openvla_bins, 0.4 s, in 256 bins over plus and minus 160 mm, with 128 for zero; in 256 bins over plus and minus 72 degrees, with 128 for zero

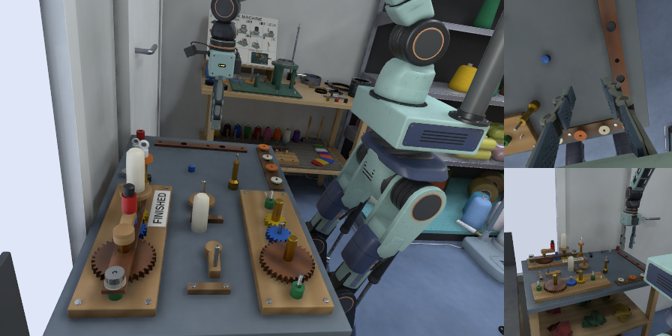R -100 -137 937, -14 88 45, -14 -47 87, 46. Base. Camera 447, 15 -88 -46

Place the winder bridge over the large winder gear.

97 145 189 128 128 128 84 128 128 128
